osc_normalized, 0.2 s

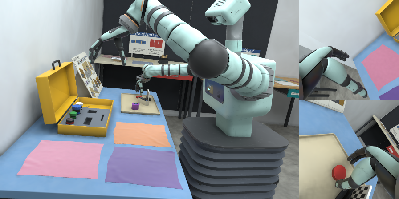R 304 -725 45, 0 0 -100, 27 -96 0, 56, tips 13 5 104, 17 74 105, 4 74 105. L 548 153 372, 0 0 -100, -100 0 0, 81, tips 13 10 103, 18 -89 104, 3 -90 105. Base. Camera 566 955 488, -19 -94 -28, -98 17 11

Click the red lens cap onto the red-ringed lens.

[0.000, -0.006, -0.028, 0.000, 0.000, 0.000, -0.39, 0.000, 0.000, 0.000, 0.000, 0.000, 0.000, 0.000, 0.000, 0.000, 0.000, 0.000, 0.000, 0.000, 0.000, 0.000, -1.00, 0.000, 0.000, 0.000, 0.000, 0.000, 0.000, 0.000, 0.000, 0.000, 0.000, 0.000, 0.000]
